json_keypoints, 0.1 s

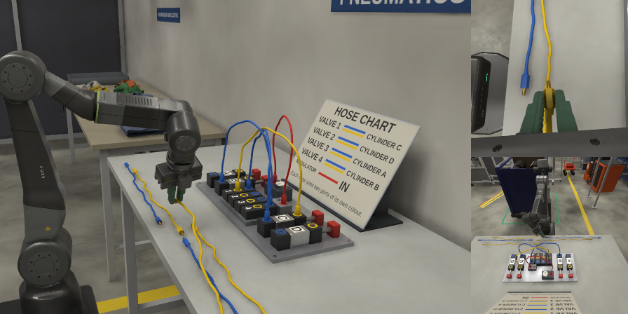R 390 2 79, 2 44 -90, 99 13 9, 14. Base. Camera 69 -1106 551, 39 87 -30, 92 -40 2
{"arm": {"points": [387.0, -50.9, 186.7, 373.1, 0.3, 77.7, 406.2, 4.7, 80.7]}, "base": [0.0, 0.0, 0.000]}

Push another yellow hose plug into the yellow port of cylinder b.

{"arm": {"points": [410.9, 3.4, 208.2, 407.7, 39.8, 93.4, 427.1, 43.7, 95.9]}, "base": [0.1, -0.1, 0.000]}
